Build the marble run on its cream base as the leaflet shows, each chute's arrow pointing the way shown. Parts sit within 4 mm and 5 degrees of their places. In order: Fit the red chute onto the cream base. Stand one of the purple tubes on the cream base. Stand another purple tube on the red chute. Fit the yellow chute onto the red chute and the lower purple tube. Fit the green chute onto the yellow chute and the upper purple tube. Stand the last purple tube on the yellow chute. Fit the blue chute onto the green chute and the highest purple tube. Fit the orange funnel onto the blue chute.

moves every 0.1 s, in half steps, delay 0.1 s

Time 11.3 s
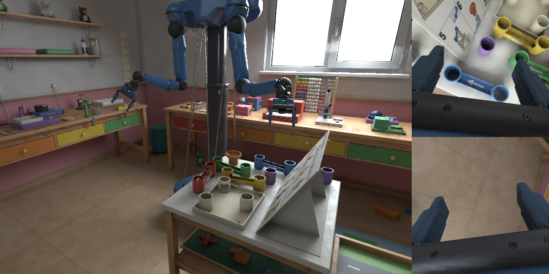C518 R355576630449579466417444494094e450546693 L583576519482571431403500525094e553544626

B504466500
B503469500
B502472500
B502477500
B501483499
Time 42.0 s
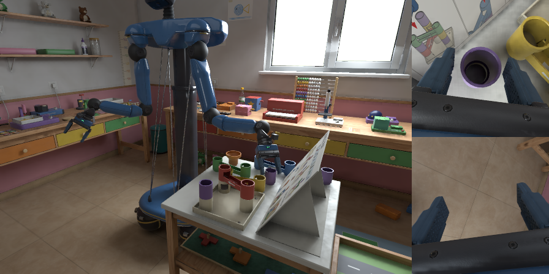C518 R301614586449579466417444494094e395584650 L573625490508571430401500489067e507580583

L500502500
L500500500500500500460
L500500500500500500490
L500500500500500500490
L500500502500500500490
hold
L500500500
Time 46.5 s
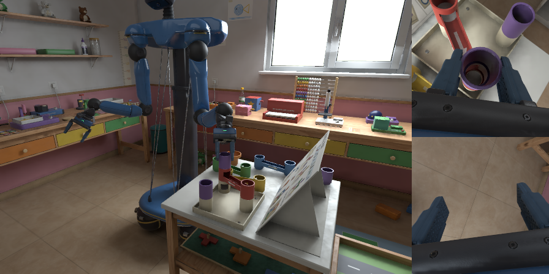C518 R300614586449579466417444494094e395584650 L519599471498570428400500503048e494582584

L500510498
L500506498502500500519
hold
hold
L500504498
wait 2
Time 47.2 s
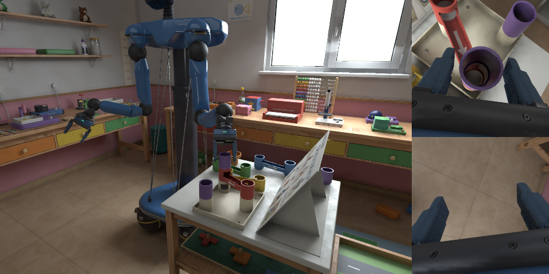C518 R301614586449579466417444494094e395584650 L519600471498571429400500503067e494583584

hold
hold
hold
L500490504
L499478510502504496500
L500462522505512490500
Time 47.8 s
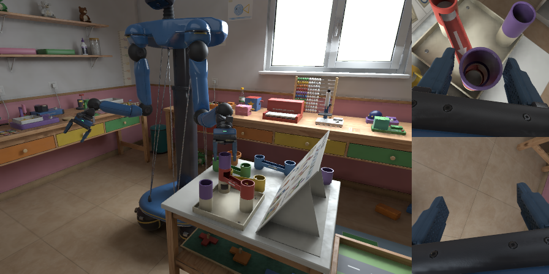C518 R300614586449579466417444494094e395584650 L519598472498571429400501503067e494582584

L502450530509520485500
L505456533512528477500
L512470531516534471500
L518494525521544466500
L525514518523552462496
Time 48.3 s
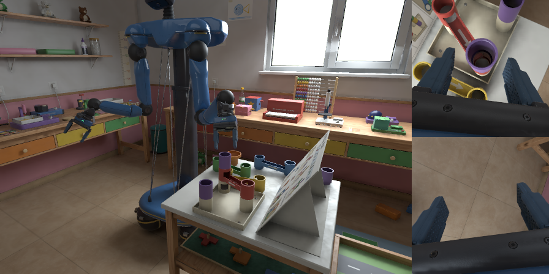C518 R300614586449579466417444494094e395584650 L521588480497579438407520530067e497581579

L529528512523556462500
L533532511525560464489
L534534507525562466500
L532536504524562470485
L532540502524564472500
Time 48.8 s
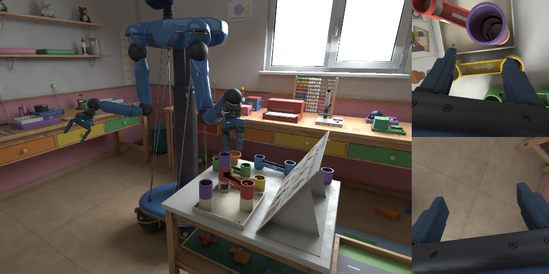C518 R300614586449579466417444494094e395584650 L529595483498591458443533575056e501579572

L530540500524566476500
L528542500526566480500
L528542500525566482500
L528542500523566486500
L524540500523562492500
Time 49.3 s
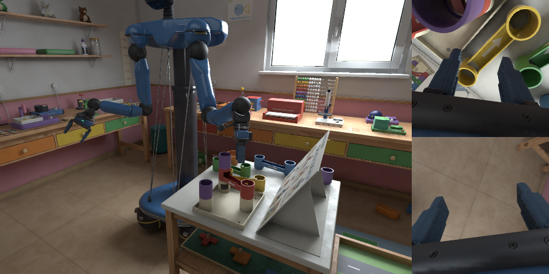C518 R300614586449579466417444494094e395584650 L537607483499598482506518598052e505574562

L520538502520552496500
L514534501514540497500
L508528501508524497500
L504520502504512498500
hold
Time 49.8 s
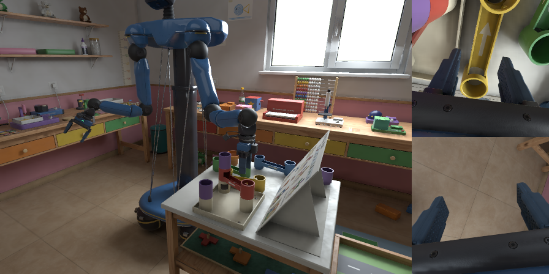C518 R301614586449579466417444494094e395584650 L542618483500600500549500587052e509570555

L500500500
L500500500500500500500
hold
L500498500
L502490502
L506482504500500502500
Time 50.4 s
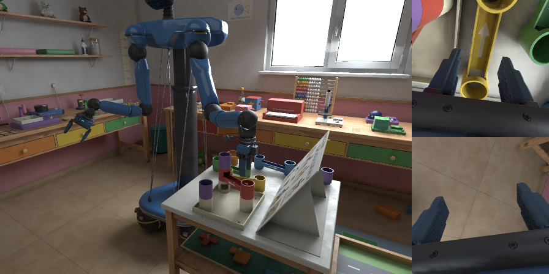C518 R300614586449579466417444494094e395584650 L542618483500600500550500586052e509570555

L506490504
L502508504500498502500
L496538504500500500500
L490560503
L488566503500500498500
